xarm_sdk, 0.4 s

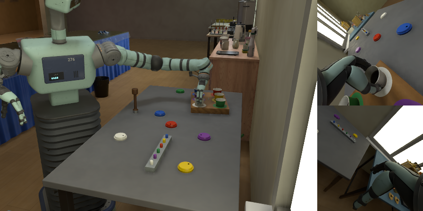R 511 -236 215, 0 0 -100, 82 57 0, 81, tips 13 -10 103, 18 89 104, 3 90 105. L 291 667 60, 0 0 -100, -78 62 0, 40, tips 12 -12 104, 20 -65 105, 6 -64 105. Base. Camera 1475 -204 575, -83 43 -35, 46 89 0
right.set_servo_cartesian([510.6, -236.3, 214.6, 179.9, 0.1, 124.4])
right.set_gripper_position(850)
right.move_thumb(12.7, -10.4, 103.3)
right.move_index(17.8, 89.1, 104.3)
right.move_middle(3.4, 89.7, 105.3)
left.set_servo_cartesian([291.5, 666.5, 60.3, 179.8, 0.1, -128.6])
left.set_gripper_position(421)
left.move_thumb(12.5, -11.8, 104.4)
left.move_index(20.1, -65.0, 104.9)
left.move_middle(5.5, -63.7, 104.9)
base.move(0.0, 0.0, 0.0)

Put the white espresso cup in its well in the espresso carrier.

right.set_servo_cartesian([510.6, -236.3, 214.7, 179.9, 0.1, 124.4])
right.move_thumb(12.6, -10.3, 103.3)
right.move_index(17.8, 89.0, 104.3)
right.move_middle(3.4, 89.6, 105.3)
left.set_servo_cartesian([291.3, 667.1, 62.9, 179.8, 0.1, -128.6])
left.set_gripper_position(489)
left.move_thumb(12.3, -8.1, 104.4)
left.move_index(20.1, -69.0, 104.9)
left.move_middle(5.7, -66.3, 105.2)
